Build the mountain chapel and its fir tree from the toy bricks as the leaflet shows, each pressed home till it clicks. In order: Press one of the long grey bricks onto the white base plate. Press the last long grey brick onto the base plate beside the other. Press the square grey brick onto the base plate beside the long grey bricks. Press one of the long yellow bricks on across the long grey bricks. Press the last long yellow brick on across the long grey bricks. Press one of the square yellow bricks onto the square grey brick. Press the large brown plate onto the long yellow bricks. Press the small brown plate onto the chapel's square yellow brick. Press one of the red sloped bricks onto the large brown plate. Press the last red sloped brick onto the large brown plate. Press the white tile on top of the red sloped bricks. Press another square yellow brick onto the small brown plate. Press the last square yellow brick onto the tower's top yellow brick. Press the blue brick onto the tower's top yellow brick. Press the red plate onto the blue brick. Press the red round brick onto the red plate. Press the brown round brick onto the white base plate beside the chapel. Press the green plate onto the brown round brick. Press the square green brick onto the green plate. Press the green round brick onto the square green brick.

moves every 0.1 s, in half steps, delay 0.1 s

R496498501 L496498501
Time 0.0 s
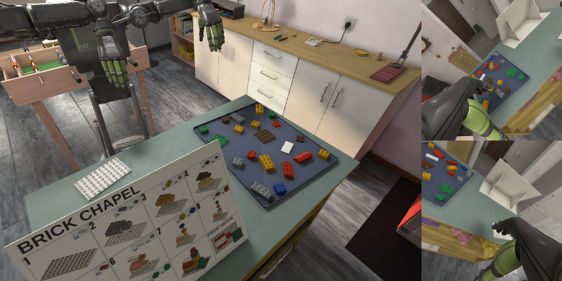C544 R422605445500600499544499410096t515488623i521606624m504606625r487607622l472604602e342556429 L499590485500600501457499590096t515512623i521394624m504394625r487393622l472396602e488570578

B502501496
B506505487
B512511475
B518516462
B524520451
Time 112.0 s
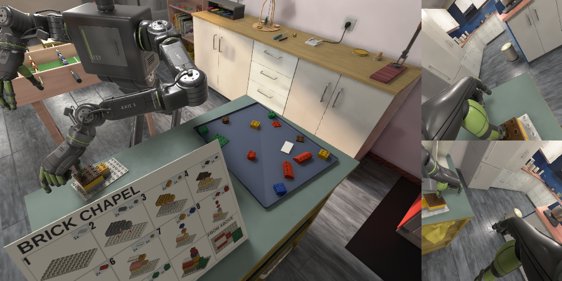C544 R354605408500600499478499402096t515488623i521606624m504606625r487607622l472604602e285561455 L394643352488598485562519576049t514497624i515409625m507457574r490460566l479461560e489591399

Lt501500500
Lt502500500
hold
L506534500
L506514500
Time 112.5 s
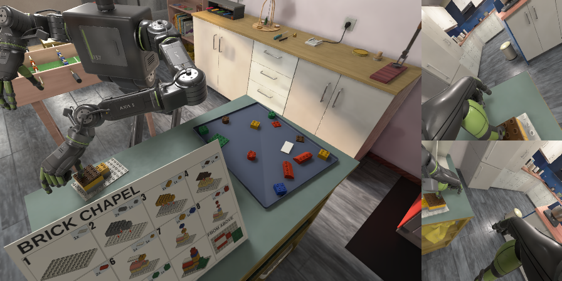C544 R354605408500600499478499402096t515488623i521606624m504606625r487607622l472604602e285561455 L394644352489599487563517576048t514496624i515409625m507457574r490460566l479461560e488590399

L508494500t503500501
L514484504t502502501
L522478511
L530484519t499501500
L535492521t499500500
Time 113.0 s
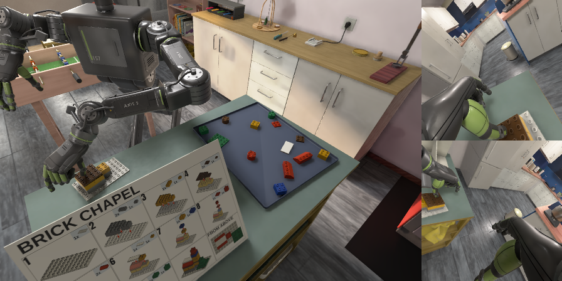C544 R354605407500600500478500402096t515488623i521606624m504606625r487607622l472604602e285561455 L398641353488598486562518576049t516497625i515409625m507457574r490460566l479461560e491589400

L527500515
L515502508
L505506505
L502512501
L501520502
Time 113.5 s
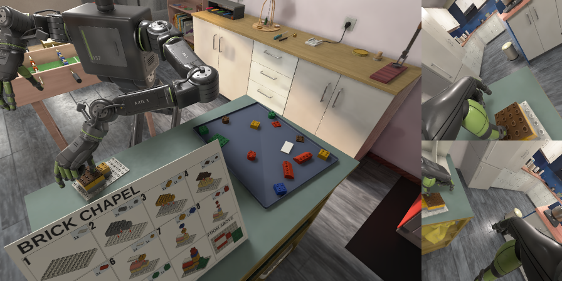C544 R354605408500600499478499402096t515488623i521606624m504606625r487607622l472604602e285561455 L403642356488598485562519576049t515497625i515409625m507457574r490460566l479461560e497590403

L501524502
L501532504t500499500
L502540501
hold
hold
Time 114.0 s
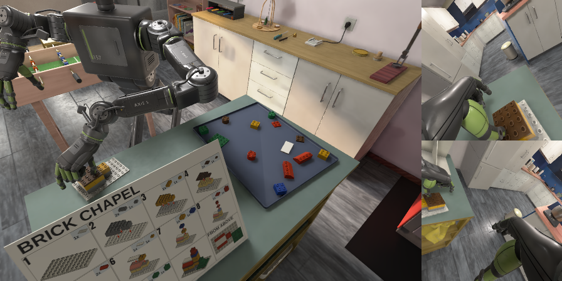C544 R354605408500600499478499402096t515488623i521606624m504606625r487607622l472604602e285561455 L402644356488598486563518576049t514497624i515409626m507457574r490460566l479461560e496591403

L504534501t502499501
hold
L504530501e505512505
L504514501t503499501
L502496499
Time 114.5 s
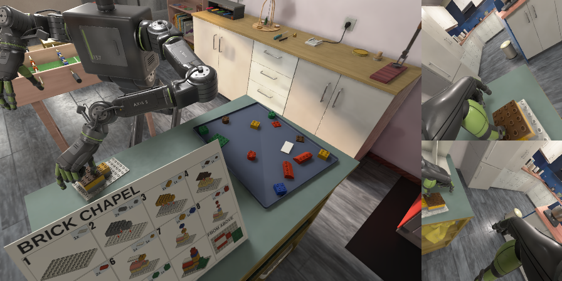C544 R354605408500600499478499402096t515488623i521606624m504606625r487607622l472604602e285561455 L403644356489599487563517576048t514496624i515409626m507457574r490460566l479461560e496590403

L493486498
L481482499t502500500
L469488502t500501500
L465492501t499501500
L473498501
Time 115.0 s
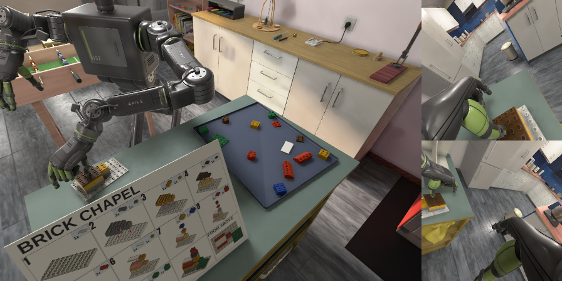C544 R354605408500600500478499402096t515488623i521606624m504606625r487607622l472604602e285561455 L398642355488598486562518576048t516496625i515409626m507457574r490460566l479461560e494590401

L484502500
L494504500
L501506502
L503512503
L502520501t499500499
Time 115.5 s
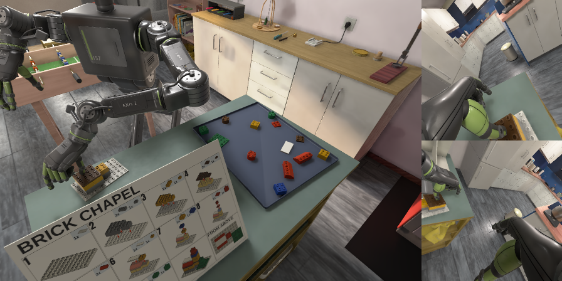C544 R354605408500600499478499402096t515488623i521606624m504606625r487607622l472604602e285561455 L395643355488598485562519576049t515497625i515409626m507457574r490460566l479461560e490591400

L502530501
L502540501
L504540501
Lt502500501
hold
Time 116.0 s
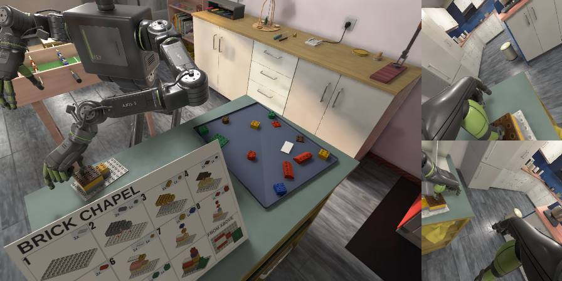C544 R354605409500600499478499402096t515488623i521606624m504606625r487607622l472604602e285561455 L394644356489598486563518576048t513496623i515409626m507457574r490460566l479461560e489592400

Lt503501501
L506534498
L506516498t503501502e505502503
L505496496t503501502e507494502
L499488496t503502501
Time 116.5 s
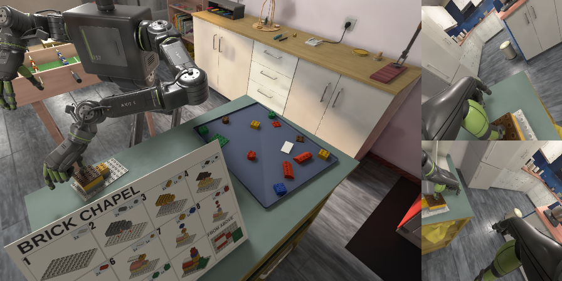C544 R354605408500600499478499402096t515488623i521606624m504606625r487607622l472604602e285561455 L395643355490599487563517576048t515496624i515409626m507457574r490460566l479461560e489590399

L492488500
L484490502497500503500
L480496503t499500500
L488504501
L496510499
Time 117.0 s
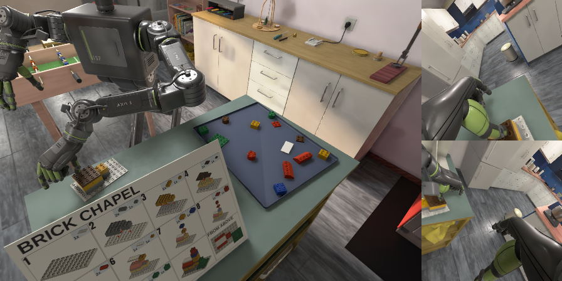C544 R354605408500600499478499402096t515488623i521606624m504606625r487607622l472604602e285561455 L391642355488598486562519576049t517497625i515409626m507457574r490460566l479461560e487590398

L500518500t498499499
L502528501
L504538501
L504546501t499497500
L504544501
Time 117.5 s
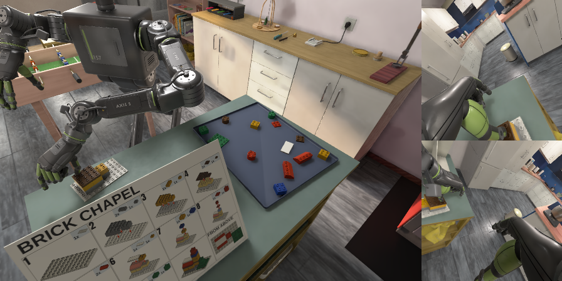C544 R354605408500600499478499402096t515488623i521606624m504606625r487607622l472604602e285561455 L391643355488598486562518576050t515498624i515409626m507457574r490460566l479461560e486591398

L506544498t500497501
hold
hold
L507518496t501498501
L509496495t502497502
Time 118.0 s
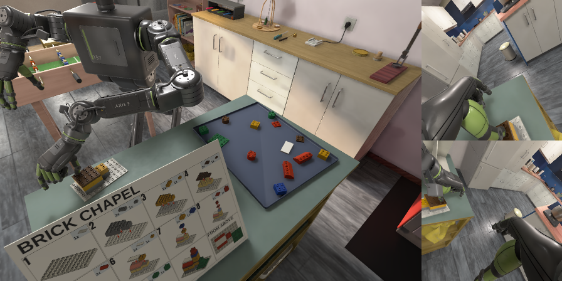C544 R354605409500600499478499402096t515488623i521606624m504606625r487607622l472604602e285561455 L391643355489599488563516576049t514497624i515409626m507457574r490460566l479461560e486591398

L505482495t501499501
L502474499e509486502
L502478506t500501500
hold
hold
